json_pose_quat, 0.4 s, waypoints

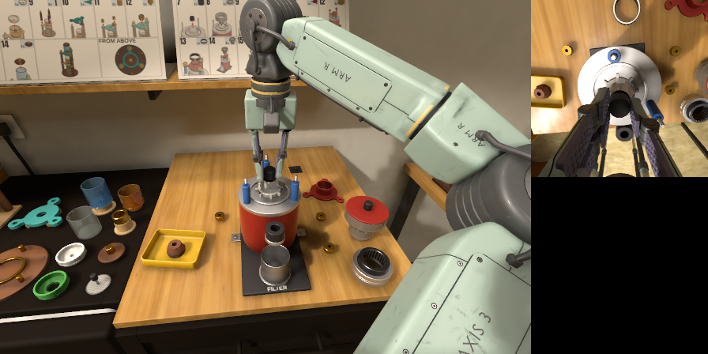R 670 -18 197, 0 0 -100, -2 -100 0, 23. Base. Head -1 35. Camera 244 -2 475, 82 -1 -57, -2 -100 0
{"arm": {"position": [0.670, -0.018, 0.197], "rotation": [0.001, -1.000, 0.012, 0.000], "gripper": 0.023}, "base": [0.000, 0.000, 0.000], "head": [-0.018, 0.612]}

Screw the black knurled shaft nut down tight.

{"arm": {"position": [0.671, -0.018, 0.196], "rotation": [0.002, -0.882, 0.471, 0.000], "gripper": 0.014}, "head": [-0.020, 0.611]}
